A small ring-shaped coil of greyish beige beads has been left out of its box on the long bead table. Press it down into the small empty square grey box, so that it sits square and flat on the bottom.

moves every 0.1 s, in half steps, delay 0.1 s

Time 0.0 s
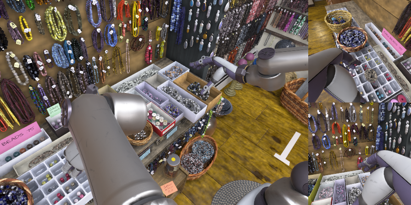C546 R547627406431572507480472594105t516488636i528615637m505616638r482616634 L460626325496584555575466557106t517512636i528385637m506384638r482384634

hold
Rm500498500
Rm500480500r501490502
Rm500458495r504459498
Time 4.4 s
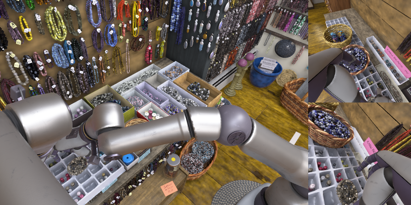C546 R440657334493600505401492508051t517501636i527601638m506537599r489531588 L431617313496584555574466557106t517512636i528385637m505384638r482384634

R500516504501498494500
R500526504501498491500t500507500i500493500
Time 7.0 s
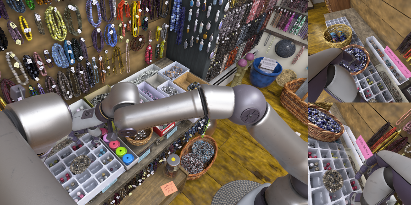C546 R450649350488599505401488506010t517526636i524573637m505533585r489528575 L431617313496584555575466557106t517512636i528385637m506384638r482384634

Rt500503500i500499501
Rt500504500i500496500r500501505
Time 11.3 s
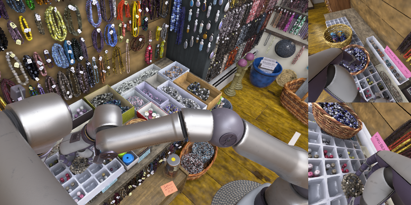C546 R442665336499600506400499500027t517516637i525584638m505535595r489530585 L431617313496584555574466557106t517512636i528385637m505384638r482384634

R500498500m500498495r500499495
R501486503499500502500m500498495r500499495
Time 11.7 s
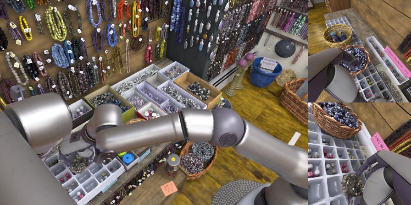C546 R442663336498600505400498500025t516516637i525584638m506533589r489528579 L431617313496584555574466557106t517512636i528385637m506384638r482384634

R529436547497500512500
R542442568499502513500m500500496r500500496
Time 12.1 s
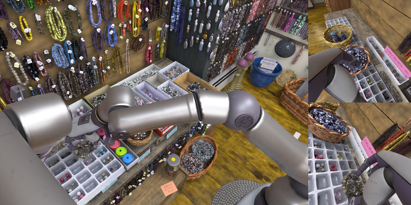C546 R449651348490599504401490501025t516516637i525584638m506532584r489528574 L431617313496584555574466557106t517512636i528385637m505384638r482384634

R554482594499502509500
R554486594499502506500
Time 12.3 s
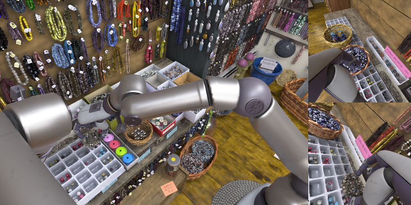C546 R455649358486599504401486502025t516516637i525584638m505532583r489528573 L431617313496584555574466557106t517512636i528385637m506384638r482384634

R553492593499502506500
R555492596499502506500
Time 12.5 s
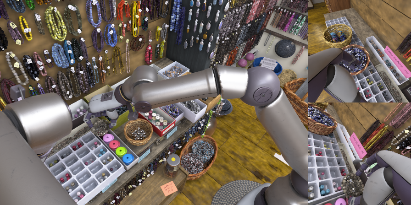C546 R461647368483599504401483503025t516516637i525584638m505532583r489528573 L431617313496584555574466557106t517512636i528385637m506384638r482384634

R553496593500502504500
R553496593
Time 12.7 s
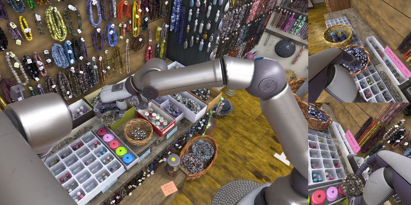C546 R467647378481598503402481504025t516516637i525584638m506532583r489528573 L431617313496584555574466557106t517512636i528385637m505384638r482384634

R551498592500502500500
R553500593
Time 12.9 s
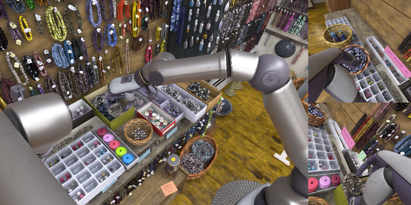C546 R473646388480598504402480504025t516516637i525584638m506532583r489528573 L431617313496584555574466557106t517512636i528385637m505384638r482384634

R554500594500502500500
R551502592
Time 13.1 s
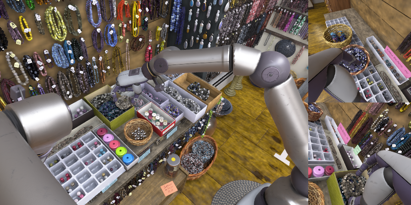C546 R479646398480598504402480505025t516516637i525584638m506532583r489528573 L431617313496584555574466557106t517512636i528385637m506384638r482384634

R550504593499502497500
R552508594500502496500
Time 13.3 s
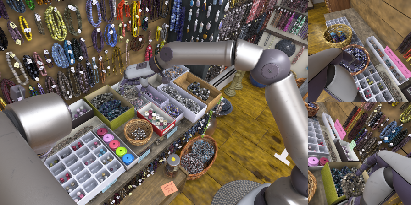C546 R485647408480598504402480505025t516516637i525584638m505532583r489528573 L431617313496584555574466557106t517512636i528385637m505384638r482384634

R552508594501502494500
R550510593501502494500
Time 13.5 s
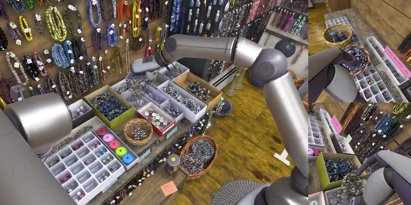C546 R491648419482598504402482506025t516516637i525584638m506532583r489528573 L431617313496584555574466557106t517512636i528385637m506384638r482384634

R548512592500502493500
R549516591501502491500t502507500m500500499r500501499
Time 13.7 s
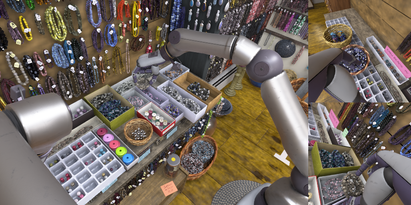C546 R497649429484599504402484507025t516516637i525584638m505532583r489528573 L431617313496584555574466557106t517512636i528385637m506384638r482384634

R547522587502502489500
R536526569502502492500
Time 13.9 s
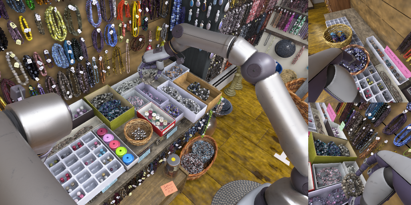C546 R503651439488599504401487507025t516516637i525584638m506532583r489528573 L431617313496584555574466557106t517512636i528385637m506384638r482384634

R526528554501502494500
R517524535501502494500
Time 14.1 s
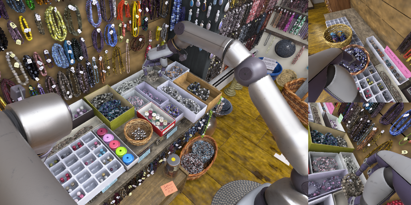C546 R507655447491599505401491508025t516516637i525584638m506532582r489529572 L431617313496584555574466557106t517512636i528385637m506384638r482384634

R508520518
R501508505501500498500
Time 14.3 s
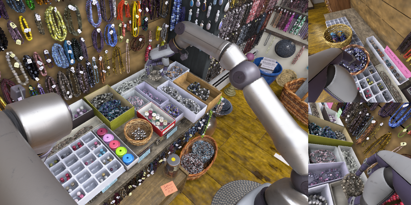C546 R508657449493600505401492508025t516516637i525584638m506532582r489529572 L431617313496584555574466557106t517512636i528385637m506384638r482384634

hold
hold
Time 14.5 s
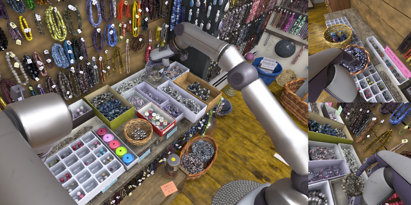C546 R508658449493600505401493508025t516516637i525584638m506532582r489529572 L431617313496584555574466557106t517512636i528385637m506384638r482384634

hold
hold
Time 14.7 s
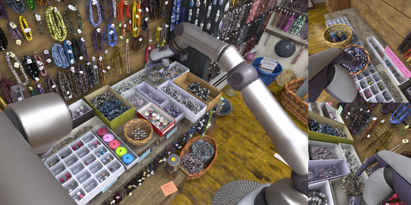C546 R508657449493600505401493508025t516516637i525584638m506532582r489529572 L431617313496584555574466557106t517512636i528385637m505384638r482384634

R503502499
R503506499
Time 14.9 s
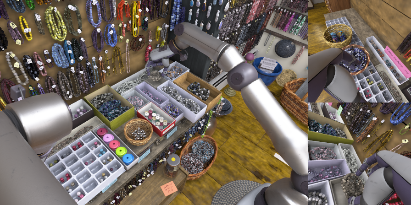C546 R508658449493600505401493508025t516516637i525584638m505532582r489529572 L431617313496584555574466557106t517512636i528385637m506384638r482384634

R504510500499500497500
R503512499
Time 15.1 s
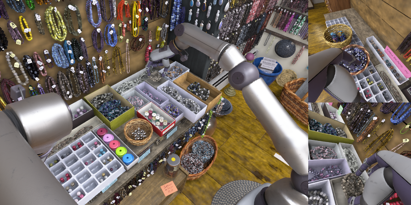C546 R509659449494600505401493508025t516516637i525584638m505532582r489529572 L431617313496584555574466557106t517512636i528385637m506384638r482384634

R503510499501500498500
R503508499501500498500
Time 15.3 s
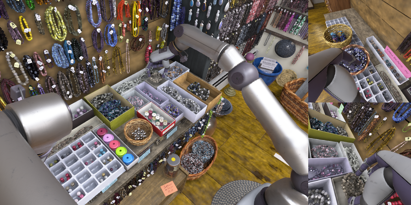C546 R509660449494600505401494508025t516516637i525584638m505532582r489529572 L431617313496584555574466557106t517512636i528385637m506384638r482384634

R503510499499500497500
R500510500499500497500
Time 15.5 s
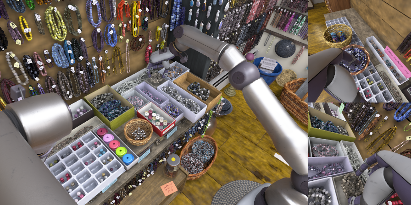C546 R509661449495600505400495508025t516516637i525584638m506532582r489529572 L431617313496584555574466557106t517512636i528385637m505384638r482384634

R500510500
R500510500501500498500
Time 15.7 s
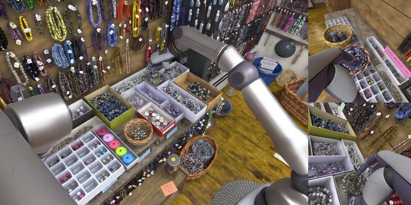C546 R509662449496600505400496508025t516516637i525584638m505532582r489529572 L431617313496584555574466557106t517512636i528385637m506384638r482384634

R500510500502500497500
R498510499
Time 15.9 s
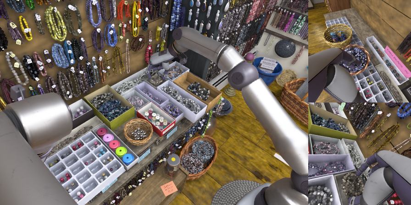C546 R510663449497600505400497508025t516516637i525584638m505532582r489529572 L431617313496584555574466557106t517512636i528385637m506384638r482384634

R498510499499500497500
R499510502
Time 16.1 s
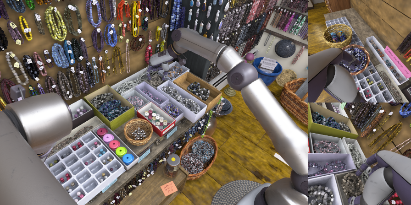C546 R509665449498600505400498508025t516516637i525584638m506532582r489529572 L431617313496584555574466557106t517512636i528385637m506384638r482384634

R499510502499502497500
R502510501
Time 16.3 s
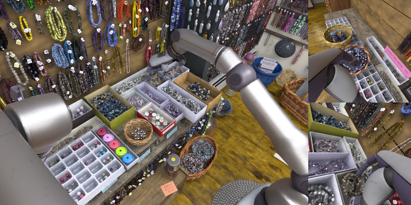C546 R509665449499600505400499509025t516516637i525584638m506532582r489529572 L431617313496584555574466557106t517512636i528385637m506384638r482384634

R500512500501500498500
R500510500
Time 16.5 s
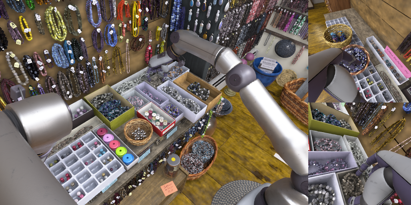C546 R510667449500600505400499509025t516516637i525584638m506532582r489529572 L431617313496584555574466557106t517512636i528385637m505384638r482384634

R498510499
R500510500
